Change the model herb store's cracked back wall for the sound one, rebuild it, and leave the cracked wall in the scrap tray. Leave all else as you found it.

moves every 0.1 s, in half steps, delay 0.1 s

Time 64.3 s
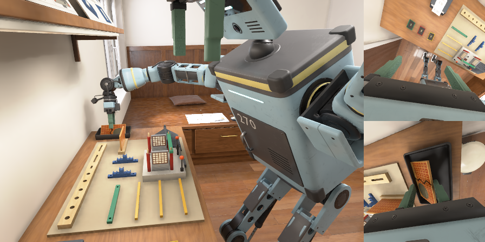C520 R406610535503597474489526596045e480542546 L501509346500600499463500593110e561491315

R499526511
R499522508
R499518506
R501512504
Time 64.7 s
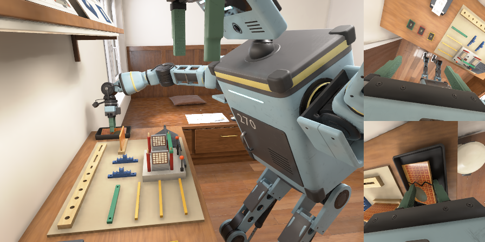C520 R406616537503597474489526596045e479545544 L501509346500600499463500593110e561491315

R499506506
R499500508
R499490506
R499484506
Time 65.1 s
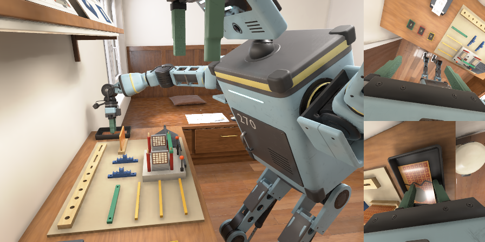C520 R406618539503597474489526596045e478546544 L501509346500600499463500593110e561491315

hold
hold
hold
R500484500500498500500
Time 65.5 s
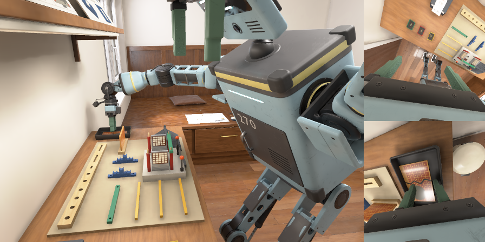C520 R406615539503597474489526596045e478545544 L501509346500600499463500593110e561491315

R502466499500496500476
R505454494502486503500
R509452486504474505500
R512454476504468505500
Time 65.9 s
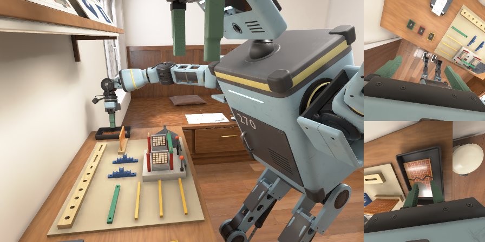C520 R406609539503597475484525595023e480543546 L501509346500600499463500593110e561491315

R514460469505464504500
R517464467505464504500
R517470467504464505500
R519476465504464505500e507482510
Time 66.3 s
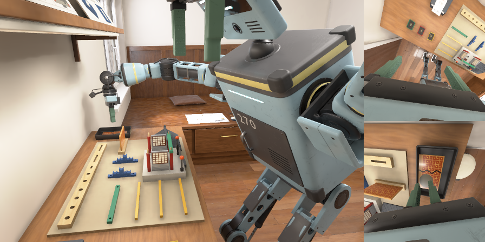C520 R409601534506598479461521590021e482538549 L501509346500600499463500593110e561491315

R518478464504466505500
R518480464504466505500
R518482464502464503500
R518484464502464503500
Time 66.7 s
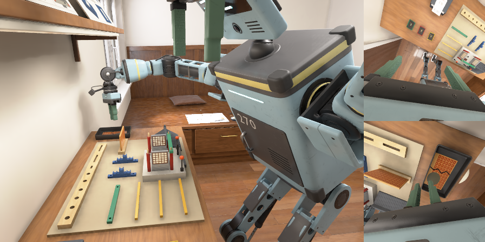C520 R413596526506599484438516577021e484535551 L501509346500600499463500593110e561491315

R518486464504464505500
R518488464504464505500
R519488463504466505500
R518490461504466505500
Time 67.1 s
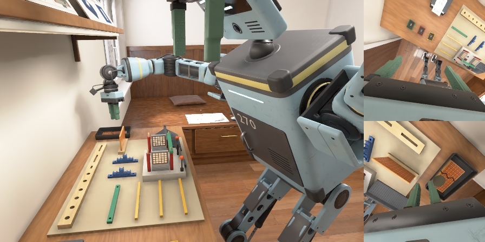C520 R417592517507599489417511554021e485535551 L501509346500600499463500593110e561491315

R518492461504464505500
R520494460504464505500
R521494459504464505500
R520496457504464505500
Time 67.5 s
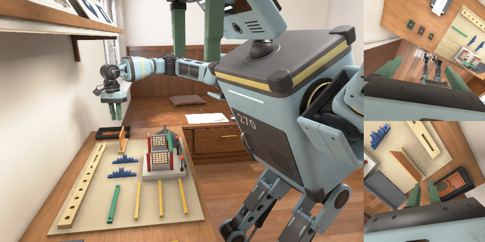C520 R422590508505600494405506530021e485534551 L501509346500600499463500593110e561491315

R520500454504466505500e493490490
R522510453504466505500
R520516457504468505500
R514524469502474503500
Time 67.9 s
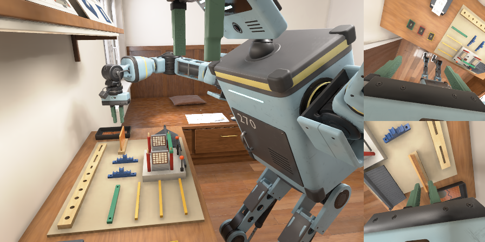C520 R426590498501600498400502504021e483532549 L501509346500600499463500593110e562491315

R508526484501482502500
R504522495
R500514500500498500500
R500508500
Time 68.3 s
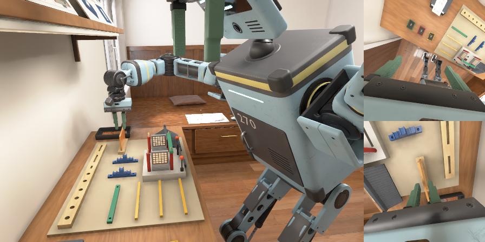C520 R428595494500600500401500489021e482534548 L501509346500600499463500593110e561491315

R500504500
R500502500
hold
hold
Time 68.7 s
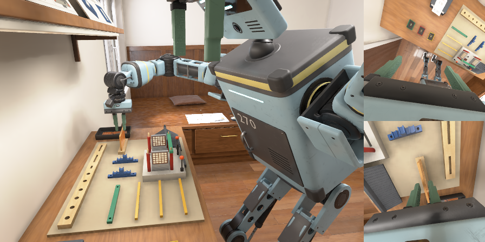C520 R428597494500600500401500489021e482534548 L501509346500600499463500593110e562491315

R501514502
R501528504500500500493
R501528504
R501520502
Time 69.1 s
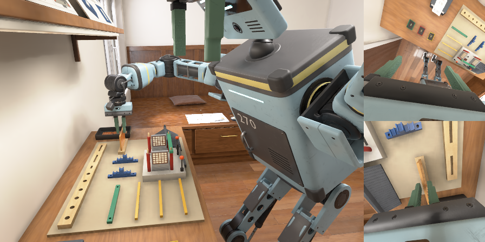C520 R428601494500600500401500489014e482535548 L501509346500600499463500593110e562491315

hold
hold
R499500498500500500486
hold
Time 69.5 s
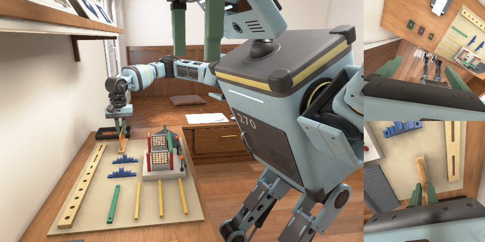C520 R429602494500600500401500489007e482536548 L501509346500600499463500593110e562491315

R500500500
hold
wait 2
R502482499
R504464492
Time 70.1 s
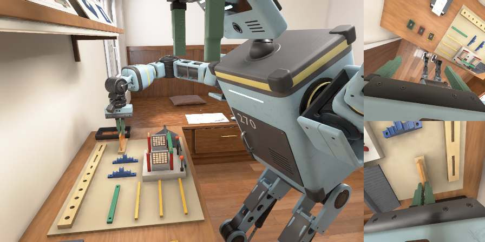C520 R429602494500600500401500489005e482536548 L501509346500600499463500593110e562491315

R519456465e494478489 Le498500501
R537460436
R546468419503500500500
R550476411
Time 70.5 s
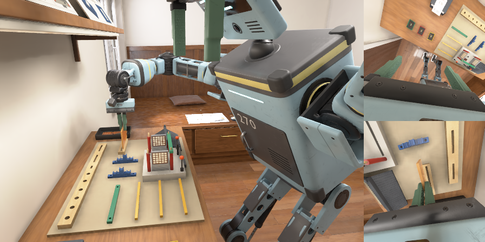C520 R434593485500600500401500489005e481532546 L501509346500600499463500593110e561491315

R552484410503500500500
R553488409e466476443
R556492409502500499500e468476442
R559496412502500499500e469478436
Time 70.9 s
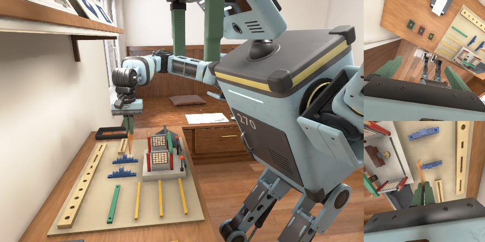C520 R446589465499600503401499489005e474528536 L501509346500600499463501593110e561491315

R563502424
R566508442
R558518471
R542522496500500500500
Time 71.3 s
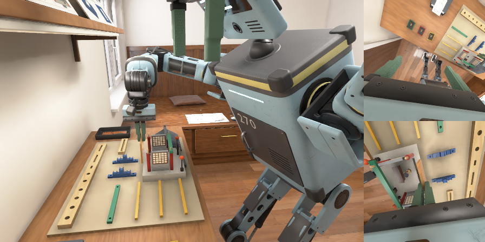C520 R460591450499600504401500489005e468525524 L501509346500600499463500593110e561491315

R522520503
R507514502
R500510500
R500506500
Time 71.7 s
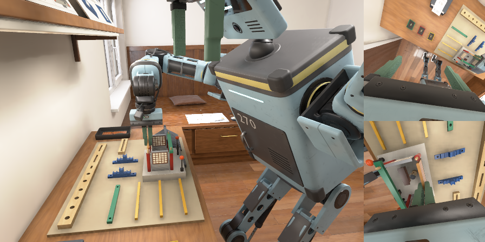C520 R464594450499600504401500489005e468526523 L501509346500600499463500593110e562491315

R500504500
hold
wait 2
R500502500
R498504501502500499500
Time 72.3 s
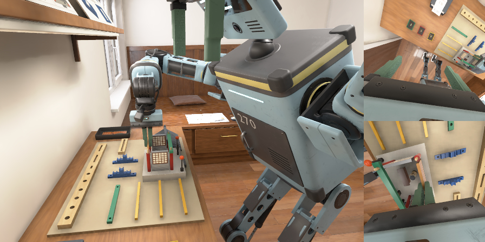C520 R464595450499600504401500489005e468527523 L501509346500600499463500593110e562491315

R500506500
R500508500
hold
R502502499
